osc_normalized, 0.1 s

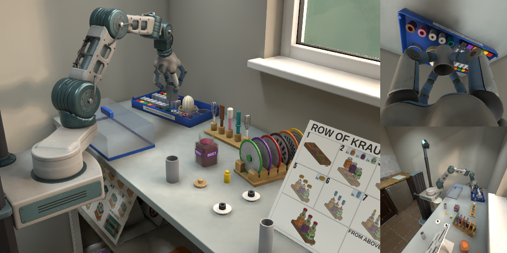R 680 321 148, 30 19 -93, 17 95 25, 46, tips 0 -33 157, 34 0 157, 0 32 157, -32 0 157. Base. Camera -302 -1128 701, 55 74 -39, 80 -60 -1

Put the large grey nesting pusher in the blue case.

[0.110, -0.089, -0.037, 0.004, 0.004, -0.115, 0.61, 0.000, 0.000, 0.000, 0.000, 0.000, 0.000, 0.000, 0.000, 0.000, 0.000, 0.000, 0.000, 0.000, 0.000, 0.000]
